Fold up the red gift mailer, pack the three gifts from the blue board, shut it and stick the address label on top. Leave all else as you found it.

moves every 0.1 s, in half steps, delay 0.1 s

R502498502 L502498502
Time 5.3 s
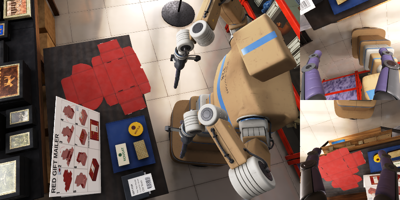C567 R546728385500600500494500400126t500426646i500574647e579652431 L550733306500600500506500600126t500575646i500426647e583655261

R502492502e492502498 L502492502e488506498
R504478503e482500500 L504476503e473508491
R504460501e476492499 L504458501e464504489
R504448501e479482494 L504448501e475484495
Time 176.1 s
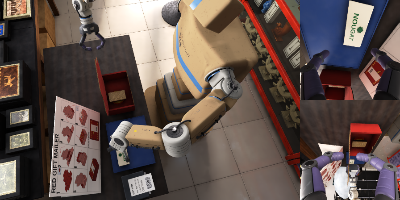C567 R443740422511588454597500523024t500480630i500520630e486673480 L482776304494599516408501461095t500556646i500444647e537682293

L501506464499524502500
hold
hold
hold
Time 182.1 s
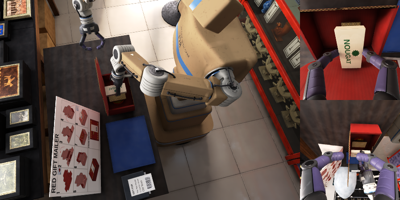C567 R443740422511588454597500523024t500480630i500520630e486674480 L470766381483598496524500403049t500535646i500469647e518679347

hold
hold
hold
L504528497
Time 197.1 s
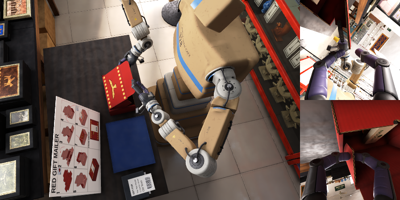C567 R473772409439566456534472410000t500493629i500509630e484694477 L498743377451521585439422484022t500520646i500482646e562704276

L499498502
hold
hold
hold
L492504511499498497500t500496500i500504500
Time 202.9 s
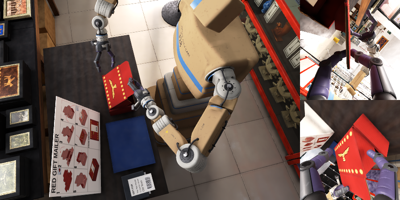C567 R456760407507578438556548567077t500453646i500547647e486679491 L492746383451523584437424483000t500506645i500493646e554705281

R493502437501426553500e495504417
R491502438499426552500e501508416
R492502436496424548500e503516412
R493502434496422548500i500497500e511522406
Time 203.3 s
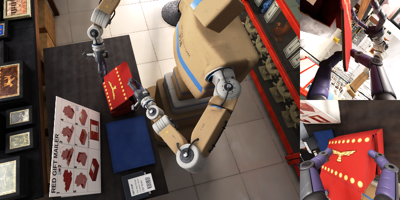C567 R454760394510581443494558581080t500453646i500549647e485679474 L492746383451523584437424483000t500506645i500493646e554705281

R495504434494426545500e514534407
R511524431485448531500 L504498502500500500500
R527542426477472513500
R535550440470498493500
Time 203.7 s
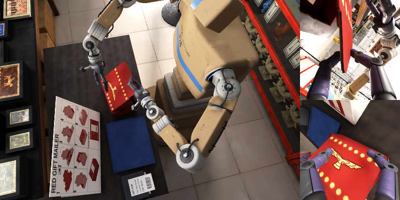C567 R454763379515582445441552561077t500453646i500547647e487686457 L493746382450523584437424483000t500506645i500493646e554705281

R537548457468514480500 L503500504498500508500
R523528483479516484500 L509514505487500545500
R511508497 L517530507478500581500
L513534505476496585500
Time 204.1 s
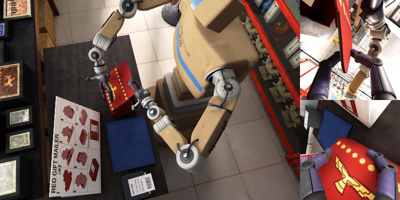C567 R460772369519569430448567552077t500453646i500547647e488699456 L493747383448519583446417486000t500506645i500493646e555708281

R504498502499500497500 L504530502480490569500
Ri500499500 L497526501482486558500e501558528
L494528499483484557500e501556532
Ri500498500 L489528499484484558500e499560538
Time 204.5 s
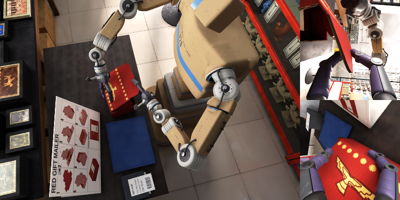C567 R460772369519568430448568552079t500453646i500549647e488700456 L495752383439502579494400498000t500507645i500494645e557722285

Ri500497500 L484526496487486557500
L483526498489484558500
Ri500496500 L485522499491484554500
L493514501493488533500
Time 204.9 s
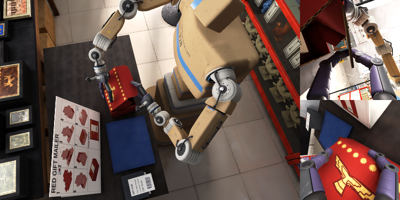C567 R460772369519568430448568552079t500453646i500549646e488700456 L493757383434483574534406508000t500507645i500494645e558734293

hold
L499500502498498504500
Ri500496501 L499498502
hold
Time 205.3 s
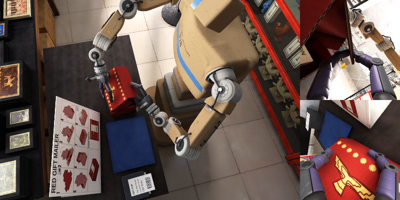C567 R460772369519568430448568552079t500453646i500548646e488700456 L492759382434475571546412513000t500507645i500494645e558739298

L499500502500498496500t500481490i500526485
Ri500495500 L501506503506498472500t500493497i500509496
L504514502513498448500t500501500i500499500
L504518502518496434500t500503500i500497500
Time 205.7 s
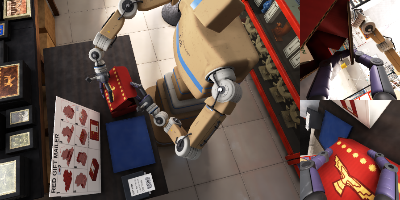C567 R460772369519568430448568552078t500453646i500548647e488700456 L492760383432479571540409511000t500508645i500494645e559738297

L504520502520492434500t500504500i500495500e502480480
L503518504518492439500t500505499i500491500
L503518504513492443500t500505499i500493501
L503518504510492448500i500495501
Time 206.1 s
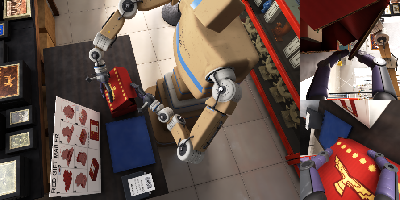C567 R460772369519568430448568552078t500453646i500547647e488700456 L493764383425502566496400499009t500515646i500489645e560734292

L502520501510492448500t500501500
L497526501510490448500
R508498502499500502500 L491528500510490453500t500498500
R514502503498496517500 L492520498506494469500t500497500
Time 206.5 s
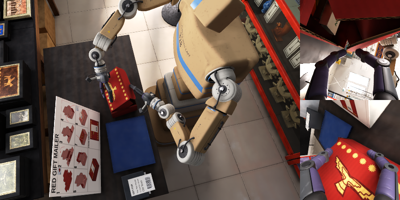C567 R460772369519568430448568552078t500453646i500547646e488700456 L493769383426523563462408490019t500520646i500485646e559730290

R519504506497492530500 Lt500497500
R517502507498494524500 Lt500497500
hold
hold
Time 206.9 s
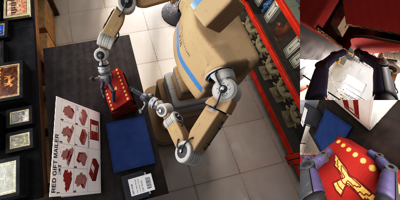C567 R462773369511570429436560549077t500453646i500547646e486697460 L492772383428531562451414486016t500517646i500485646e557728289

hold
R512500491501486510500i500497501
R519504483501472523500 L499500502498498499500
R518506487502474533500 L501508503499494502500
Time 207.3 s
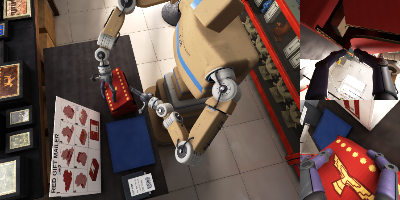C567 R462773369512570430432557546077t500453646i500546647e487696459 L492772383428531562451414487015t500516646i500485646e557728289

R516510500504486534500i500499500 L503518506498488504500t500501501e499530522
R512510507505494523500i500502499 L503522506498484508500e504540530
L504522505498484508500t500504502
Ri500503499 L504514502t500506502
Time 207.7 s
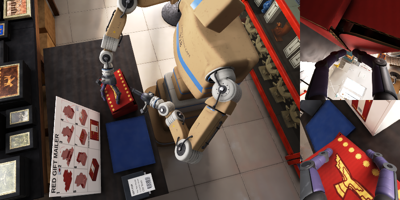C567 R464774367505573432417541538076t500452646i500545647e487693457 L493775383424530557454413484012t500513645i500485646e557733293

R504504505i500502500
Lt500505501
hold
L506498497t500509501i500495500
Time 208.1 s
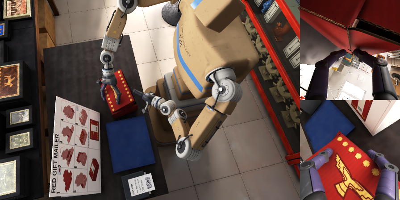C567 R465775367505573432417540538078t500452646i500547646e487693457 L493777383421529554456412483014t500516646i500485646e559737295

L539502478t500510501
R504502505503498504500 L574506456499498502500t500509501
R505506503506494515500 L581504431497496505500t500504500
R507510504509492525500 L564498412495496509500t500497499
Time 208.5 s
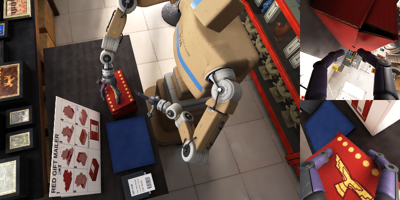C567 R464775367504573432416539537079t500452646i500548647e487693457 L503779377420529553457411483028t500525647i500480646e565737292

R507514504510490531500 L545492402493494512500
R506514506512490532500 L535490394492492514500t500496499e556450453
R503510506509492521500 L529488393491492516500t500498500
R502498505 L527486392491492516500
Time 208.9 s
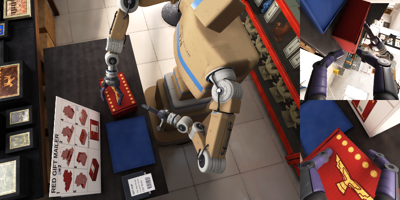C567 R465777367494577437408519533079t500452646i500548647e488689454 L511777356416525548465407486025t500521646i500480646e579729282

R495456504498500495500t500502500 L529488393492492514500
R488416505494506483500 L528488395492492514500
R481420522495526463500t500501500 L530486391491492516500
R480452541501550444500t500499500 L529488393491492516500
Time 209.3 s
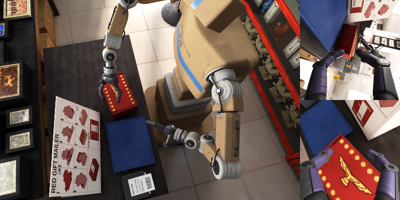C567 R464767367498577436410527535078t500453646i500548647e488684456 L517775333411518542475404490024t500521646i500480646e591719275

R478476552506564435500t500499500 L528488395493492517500
R481488556510568432500 L527488392493492517500
R480492557512570433500 L528488390492492514500
R480494557513570434500 L528488390492492514500e525504505
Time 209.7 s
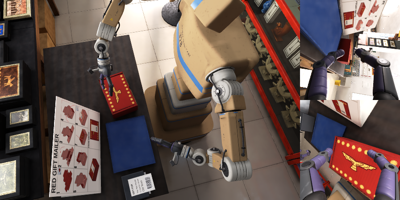C567 R459763378505579439454556569078t500453646i500548647e486683464 L523773310408511537486401494024t500521646i500480646e597714274

R480494557515572435500 L527490392492492514500e525518509
R483494557518572439500 L525498393493492512500e521534516
R481492556519572440500 L519506394497494510500e522554526
R483492552518568442500 L515514399499496506500e523574540
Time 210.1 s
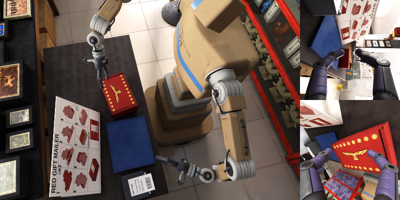C567 R455762389511582444520554582078t500453646i500548647e485686470 L528772287406504533495400499024t500521646i500480646e602716275

R486494547516560450500 L508516411e516586550
R488494543517554457500 L498516421e498594558
R488494539517550461500 L492516432500494500500e478586556
R486494542520556456500 L497512455e478554536
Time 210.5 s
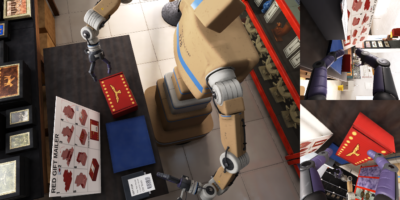C567 R452761398517583447568529568078t500453646i500548647e484687470 L528775270406503533497400500024t500521646i500480646e605732284

R485494549522564452500 L503504481e487522516
R491494536517546466500 Le495504504
R498496517508520486500
hold
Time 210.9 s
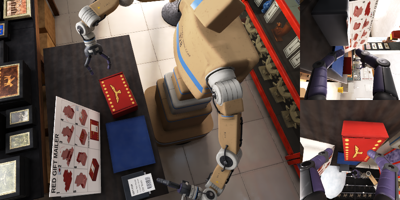C567 R449760406521584451592500540078t500453646i500548647e485687466 L529777265405503531497400500024t500521646i500480646e603739289

hold
hold
hold
R503498504 L500494504
R502498505
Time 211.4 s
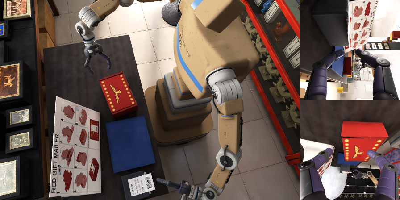C567 R449761406521585451592500540078t500453646i500548647e485687465 L528777265405503531497400500024t500521646i500480646e603739289

hold
L501494503
hold
hold
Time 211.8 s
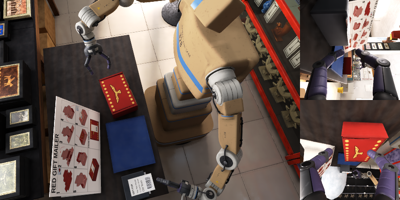C567 R448761406521585451592500540078t500453646i500548647e485687465 L528776265405503531497400499024t500521646i500480646e603739289

L488496498t500495500i500504500
L473498494501500498500e485496494
L464498494t500495500i500504500e482496492
L469498494t500495500i500505500e477502496
